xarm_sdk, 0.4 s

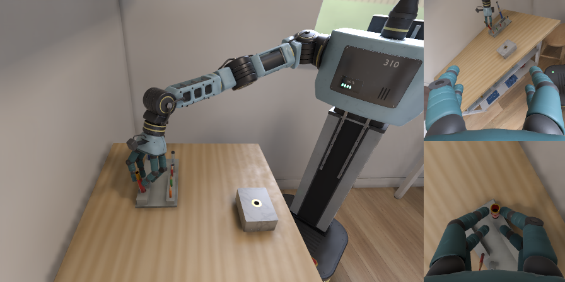R 703 -346 81, 37 9 -92, 29 -96 2, 16, tips 19 -16 131, 19 16 131, -19 17 131, -19 -17 131. L 407 237 320, 42 -70 -57, -88 -18 -43, 112, tips 19 66 131, 19 -66 131, -19 -66 131, -19 66 131. Base. Camera 957 97 551, -64 -52 -56, -67 74 8
right.set_servo_cartesian([702.9, -346.0, 81.1, 178.8, -22.3, 17.3])
right.set_gripper_position(120)
right.move_thumb(18.5, -15.6, 131.3)
right.move_index(18.6, 16.4, 131.4)
right.move_middle(-18.6, 17.3, 131.1)
right.move_ring(-18.6, -17.3, 131.1)
left.set_servo_cartesian([406.8, 237.1, 319.6, -142.9, -44.5, -106.1])
left.set_gripper_position(850)
left.move_thumb(18.6, 66.1, 131.0)
left.move_index(18.6, -66.2, 131.0)
left.move_middle(-18.6, -66.2, 131.0)
left.move_ring(-18.6, 66.2, 131.0)
base.move(0.0, 0.0, 0.0)

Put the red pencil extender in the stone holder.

right.set_servo_cartesian([702.8, -346.2, 81.1, 178.8, -22.3, 17.3])
right.set_gripper_position(64)
right.move_thumb(18.5, -12.0, 131.5)
right.move_index(18.6, 13.1, 131.3)
right.move_middle(-18.6, 9.4, 131.1)
right.move_ring(-18.6, -9.4, 131.1)
left.set_servo_cartesian([406.8, 237.2, 319.6, -142.8, -44.5, -106.2])
